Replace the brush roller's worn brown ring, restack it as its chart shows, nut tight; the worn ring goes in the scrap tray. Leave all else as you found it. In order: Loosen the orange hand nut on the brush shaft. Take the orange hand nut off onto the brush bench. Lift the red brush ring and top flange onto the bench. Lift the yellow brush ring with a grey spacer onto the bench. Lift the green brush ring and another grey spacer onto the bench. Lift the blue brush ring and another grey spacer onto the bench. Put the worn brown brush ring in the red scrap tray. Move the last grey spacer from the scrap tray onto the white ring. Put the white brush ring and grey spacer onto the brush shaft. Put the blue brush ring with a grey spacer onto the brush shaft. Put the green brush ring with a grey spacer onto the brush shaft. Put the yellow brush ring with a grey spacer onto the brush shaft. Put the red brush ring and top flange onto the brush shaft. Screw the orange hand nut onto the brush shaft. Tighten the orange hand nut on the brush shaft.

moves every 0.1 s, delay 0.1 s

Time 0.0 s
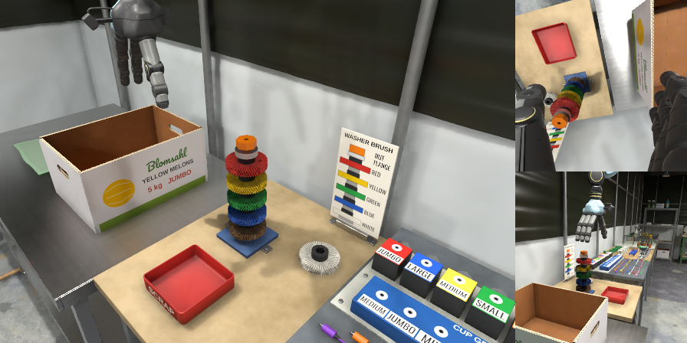C531 R438560447500600501450500586152t500408676i530590678m500590678r470590678e403434351

hold
Ri500503499r500503499
Ri500513494r500513494
Ri500520490r500520490
Ri500528483r500528483
Ri500522485r500522485
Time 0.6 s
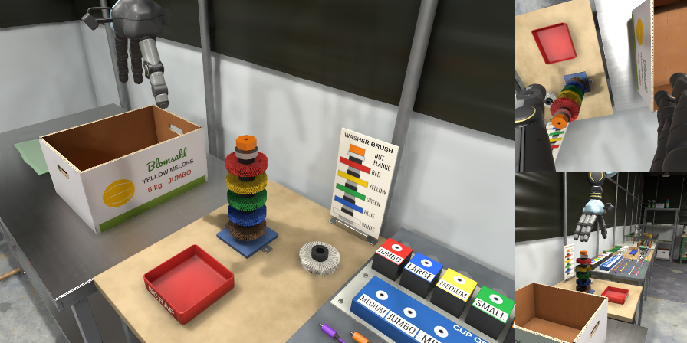C531 R437560447500600501450500586152t500408676i530605671m500590678r470605671e403434351

Ri500512491r500512491
Ri500506494r500506494
hold
hold
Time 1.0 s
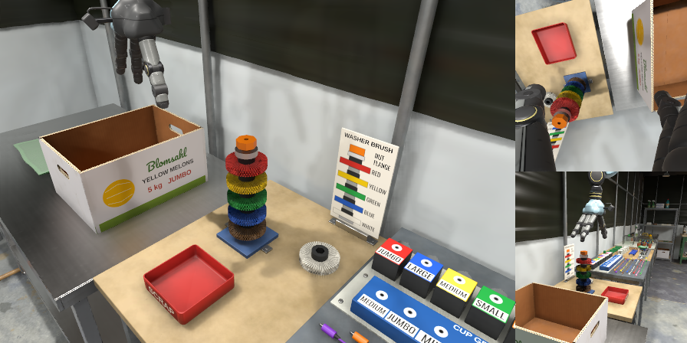C531 R437560447500600501450500586152t500407676i530621660m500590678r470621660e403434351

R506501499500504500500t500504500m500497500
R514503499500511500500t500507500m500493500
R524506498500519500500t500510500m500490500
R533508498500527500500t500510500m500490500
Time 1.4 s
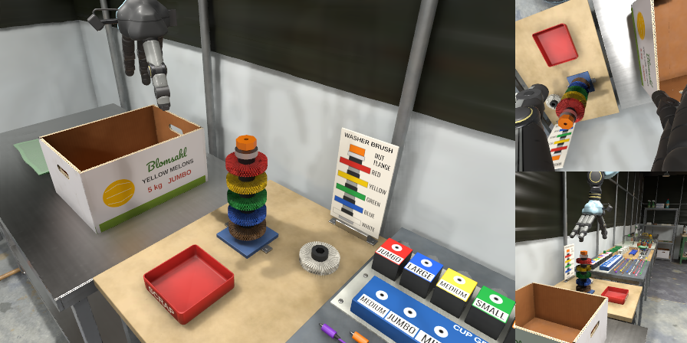C531 R443562446500600500464500593145t500414676i530619662m500583679r470619662e405435353

R539510497500533500500t500510499m500490499
R541511497500534500500t500508499m500490499
R542510497500534500500t500507500m500489500
R543510497500534499500t500506500m500489500
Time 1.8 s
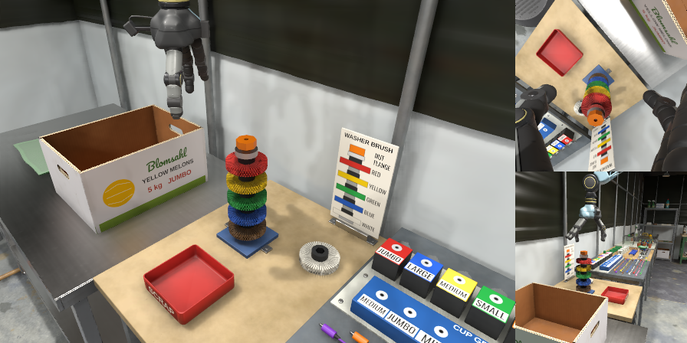C531 R461566445499600500515500599122t500425676i530619662m500570678r470619662e410441358

R543511497500535499500t500507500m500489500
R543511497500535499500t500507500m500489500
R541510497500533499500t500508500m500489500
R539509497500532500500t500508499m500488500
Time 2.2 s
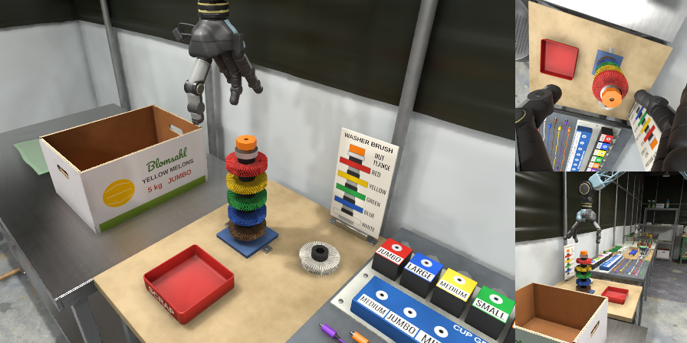C531 R477571444500600500558501581104t500431676i530619662m500558678r470619662e414447362

R533507497501528500500t500509500m500488500
R525506498501520499500t500509500m500488500
R514504499500511499500t500509500m500495500
Rt500509500m500495500
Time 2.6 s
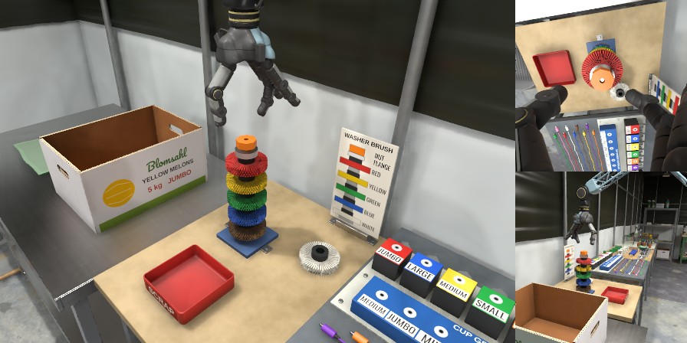C531 R490574443499600500584500555080t500440676i530619662m500544678r470619662e419453366

Rt500509500m500496500
Rt500510500
Rt500511500m500498500
Rt500503499m500494499
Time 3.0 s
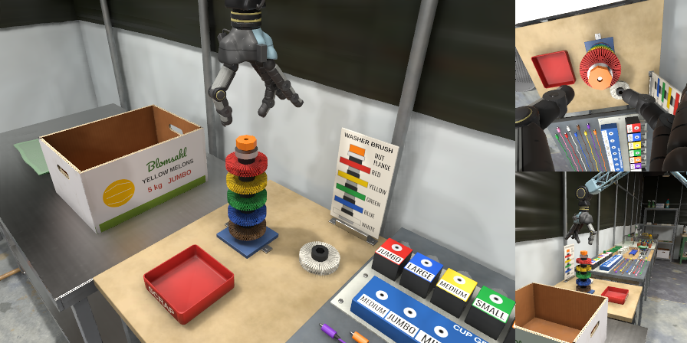C531 R491574443500600500584500554066t500451676i530619662m500540678r470619662e419454367

Rm500499500
R500500499500505500500t500502500m500501500
R500501499500513500500t500503500m500498500
R500502499500525500500t500509499i500502498m500489498r500502498
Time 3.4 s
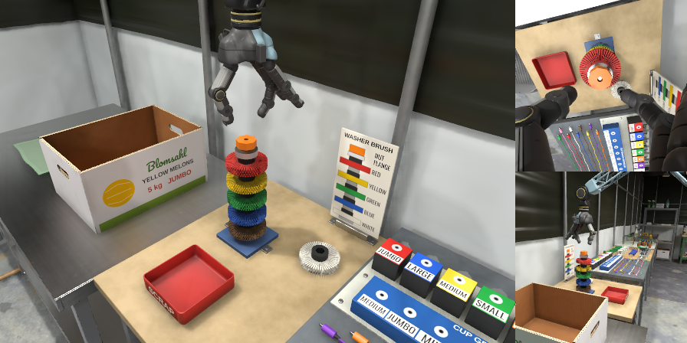C531 R491574443500600500587500549061t500454676i530619662m500539678r470619662e419454367

R500503499500537500500t500501500i500506495m500501500r500506495
R500504499500543500500t500501500i500506495m500502500r500506495
R500504499500545499500i500505496m500507501r500505496
R499504500500545499500i500503497r500503497
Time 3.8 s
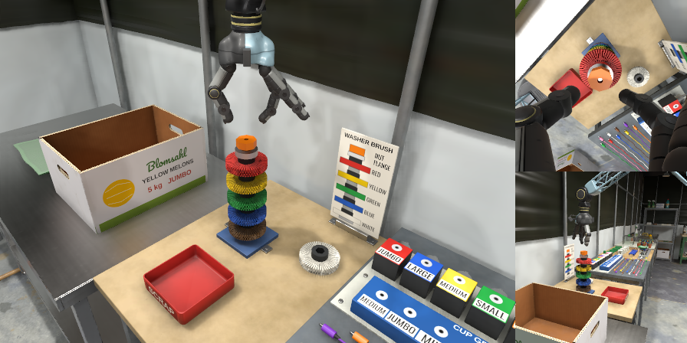C531 R491576443500600500599500486056t500458675i530623658m500537678r470623658e414455372

R499504500500545500500
R500504499500545500500
R500504499500545500500e485507515
R499504499500545500500
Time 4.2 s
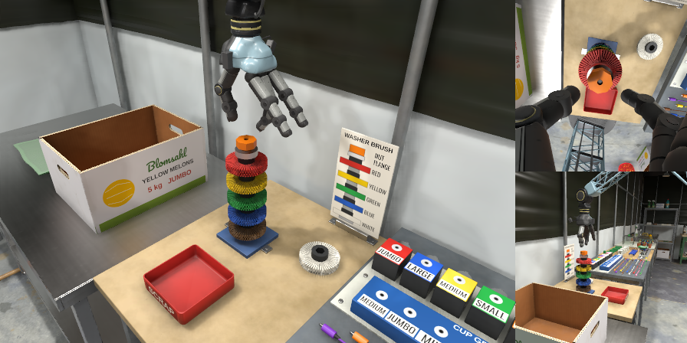C531 R491578442499600500567501426058t500457675i530625657m500539678r470625657e409458378

R499504500500545499500
R500504499499545499500
R500504499499545500500
R499504500500545500500
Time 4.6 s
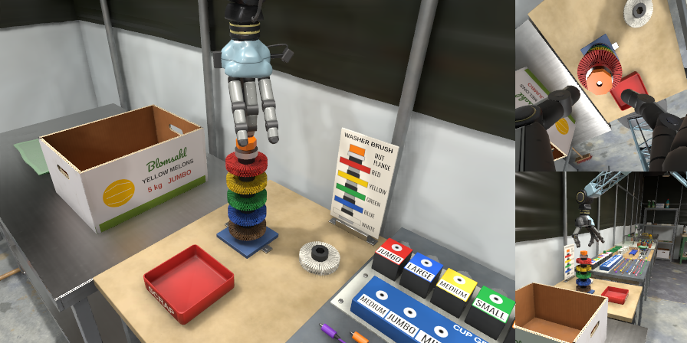C531 R490579442500600500513500401058t500457675i530625657m500539678r470625657e404460382

R499504500500545500500
R499504499500545500500
R499504500500544500500
R500504500500541499500
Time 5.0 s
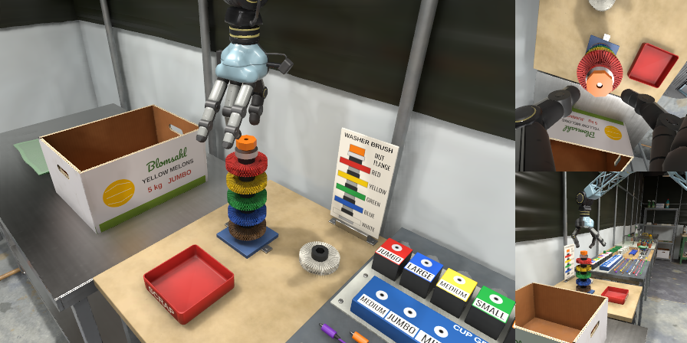C531 R490581442500600500440500420058t500457675i530625657m500539678r470625657e398466389

R500503500500531500500
R499502500500520500500
R500501499500510500500
hold
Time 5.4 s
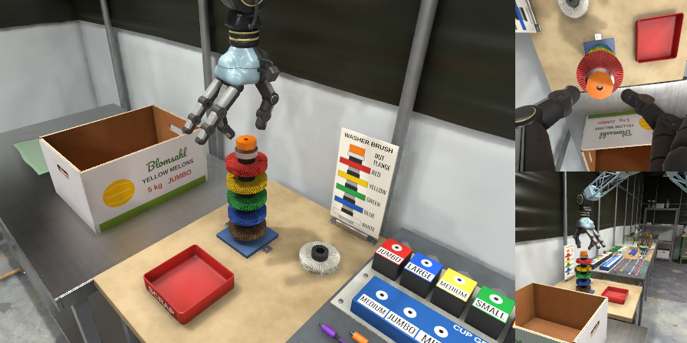C531 R490582442500600500417500444058t500457675i530625657m500539678r470625657e396468391

hold
hold
R500500500
R500502500t500501500m500499500
R500510501t500505500m500495500
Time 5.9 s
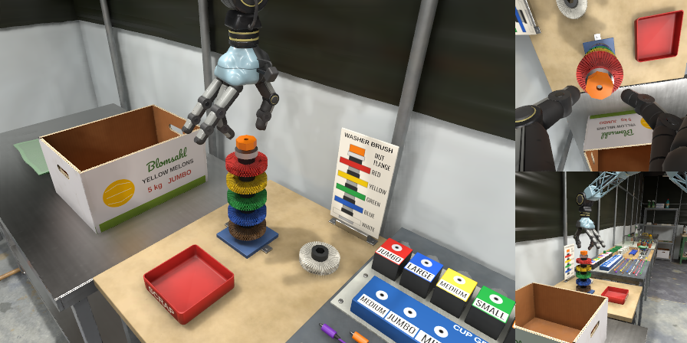C531 R490582442500600500416500445058t500457675i530625657m500539678r470625657e396468391

R500518501t500508500m500492500
R500520501t500511500m500489500
R500517500t500511500m500490500
R500510500t500503500i500499501m500495499r500499501
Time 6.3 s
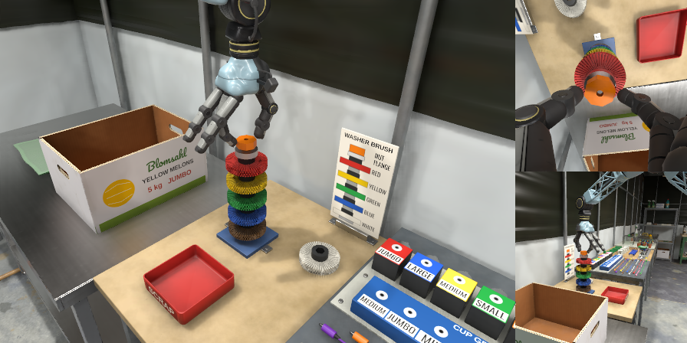C531 R490590443500600500417500445042t500465676i530625657m500531678r470625657e397472393

Rt500508498i500493506m500487496r500493506
Rt500514496m500477492
Rt500516495i500492506m500476491r500492506
R499500500500497500500t500518495i500492506m500474491r500492506
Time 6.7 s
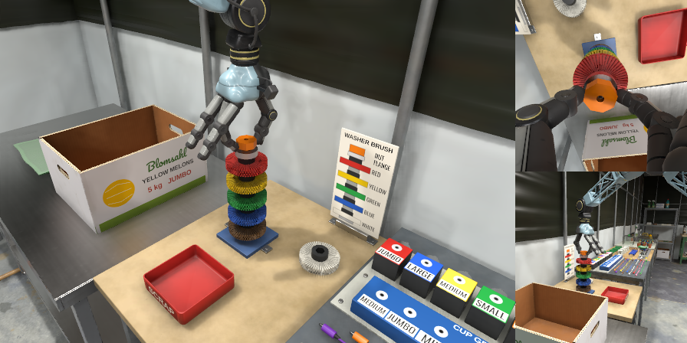C531 R490591443500600500416500445039t500466676i530619662m500529677r470619662e397472394

R500500500500481500500i500492506r500492506
R500499500500463500500i500492505r500492505e507494493
R500500500500454500500i500492505r500492505
R500500499500453500500i500492505r500492505
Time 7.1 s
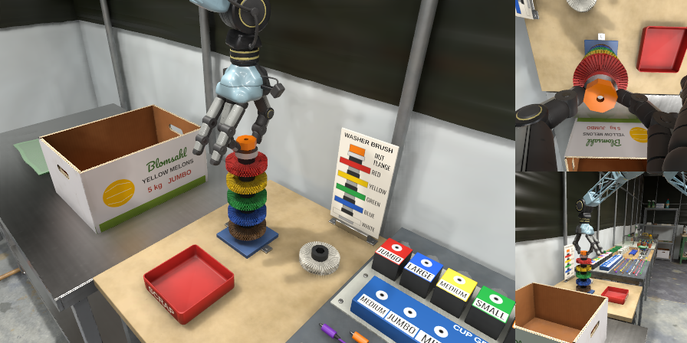C531 R490591443500600500442500419039t500467676i530609669m500529677r470609669e400470391

R500500499500454500500i500492505r500492505
R500500500500455500500i500492505r500492505
R500500500500455500500
R500500500500454500500
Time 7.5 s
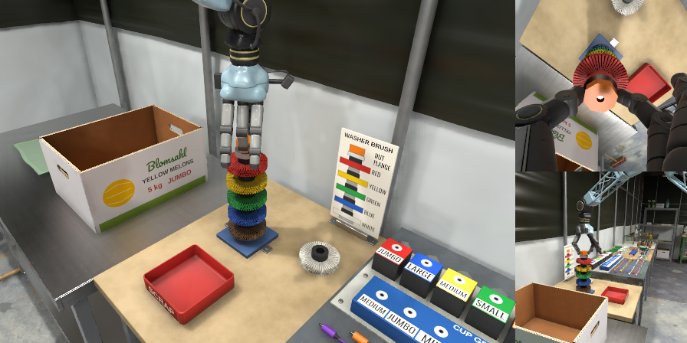C531 R490591443500600500499500400039t500467676i530601674m500529677r470601674e404467387

R500500500500454500500
R500500500500454501500
R500500500500453501500
R500500500500453500500
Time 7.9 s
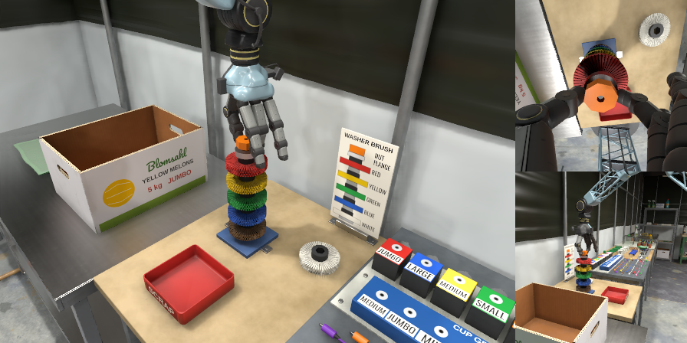C531 R490591443500600500570500429039t500467676i530598675m500529677r470598675e412463380

R500500500500453500500
R500500501500453500500
R500500501500453501500
R499500501500453501500
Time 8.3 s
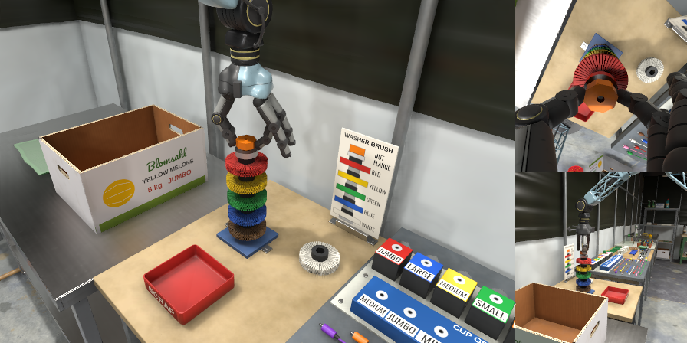C531 R490591443500600500599500484039t500467676i530598675m500529677r470598675e417462376

R499500501500453500500
R499500501500452500500
R499501501500452501500
R499501501500453501500
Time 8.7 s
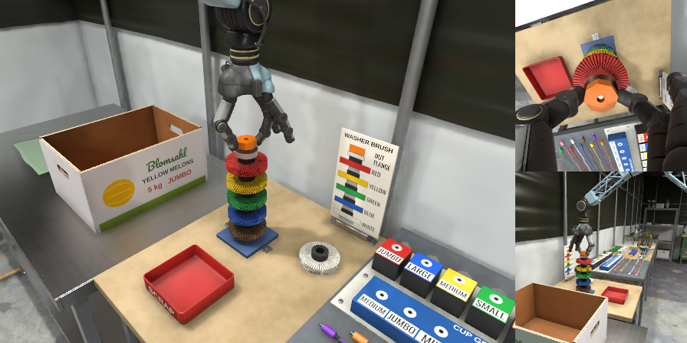C531 R490591443501600500579500561039t500467676i530598675m500529677r470598675e425460369

R499501501500453501500
R498501501500453501500e513501490
R498501501500453501500
R498501501500452501500
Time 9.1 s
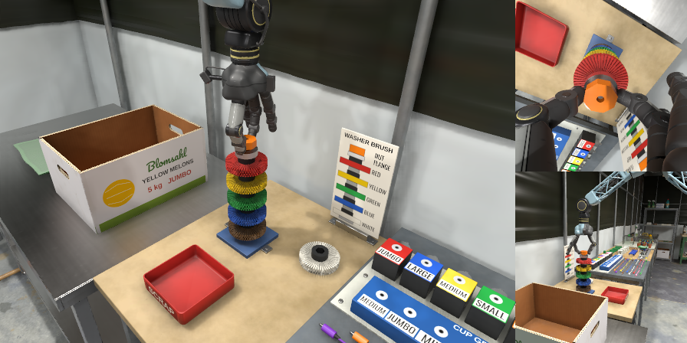C531 R490591443500600500519500598039t500467676i530598675m500529677r470598675e431461364

R498501501500452501500
R498501500500453500500
R498501500500453500500
R498501500500453501500
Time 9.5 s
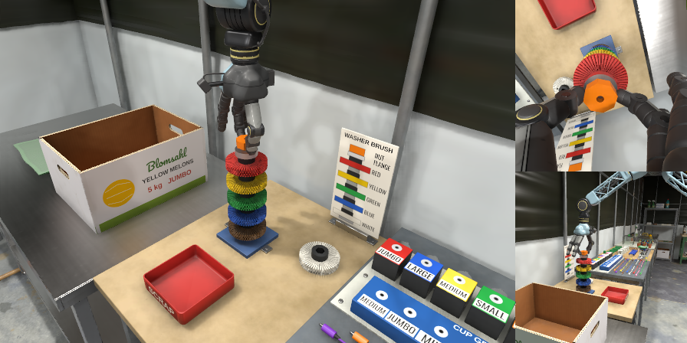C531 R490591443501600500457500590039t500467676i530598675m500529677r470598675e436461359

R498501500500453501500
R498501500500453501500
R498501500500454500500
R498501500500455500500
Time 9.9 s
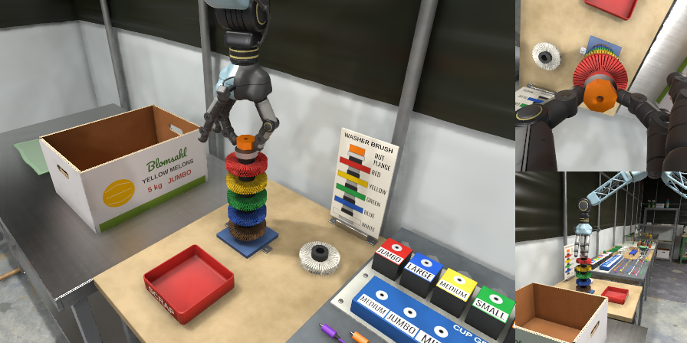C531 R490591443500600500405500531039t500466676i530598675m500529677r470598675e444464353

R498501500499455501500
R498501500499455501500
R498501500500455501500
R498501500500455501500t500513497m500482495
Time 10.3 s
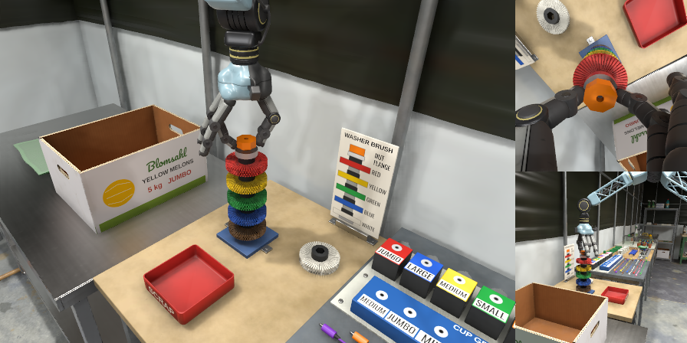C531 R490590443500600500407500464039t500466676i530598675m500528677r470598675e451467348

R498501500500459501500t500504499m500495499
R498501500500465500500t500499500m500500499
R498502500500475500500m500500499
Rt500499500m500500499
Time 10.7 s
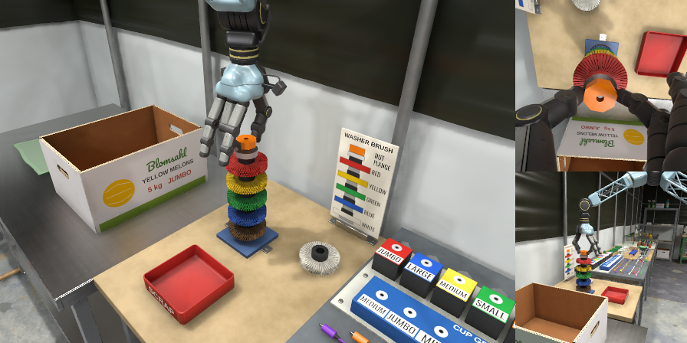C531 R490590443501600500438500421041t500465676i530598675m500530678r470598675e454470345

R499501500500515501500m500501500
R500501500500536500500t500497500m500503501
R500500500500544500500t500493500i500510494m500508501r500510494
R499499500500545500500i500515491r500515491
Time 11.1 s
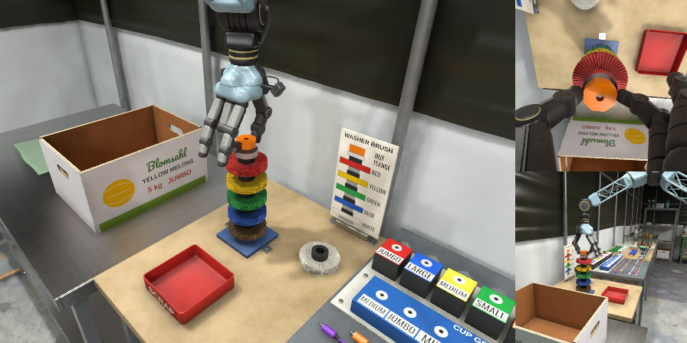C531 R490591443500600500426500432044t500463676i530598675m500531677r470598675e453469346

R500500500500545500500t500496500i500520487m500506500r500520487
R500500500500545500500t500499500i500515490r500515490
R500499500500545499500i500511491r500511491
R500499500500546499500
